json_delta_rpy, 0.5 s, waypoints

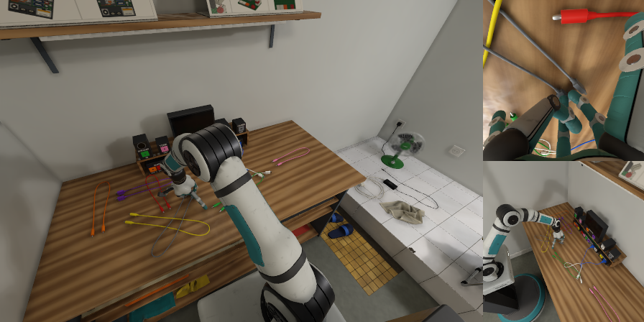R 640 162 23, 11 -11 -99, 72 -68 15, 24, tips 0 28 100, 112 -36 129, 10 13 147, -9 13 146, -111 -36 130. Base. Camera 18 154 783, 67 -30 -68, -41 -91 0

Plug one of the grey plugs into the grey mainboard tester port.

{"arm": {"position": {"x": -0.3, "y": -0.2, "z": -1.9}, "rotation": {"roll": 0.1, "pitch": 0.1, "yaw": 0.0}, "grip": 0.28, "index": {"index_x": -0.3, "index_y": -0.4, "index_z": 0.3}, "middle": {"middle_x": 7.9, "middle_y": 11.4, "middle_z": -0.1}, "ring": {"ring_x": -11.6, "ring_y": 14.8, "ring_z": -2.9}, "little": {"little_x": -0.2, "little_y": -0.3, "little_z": -0.2}}}
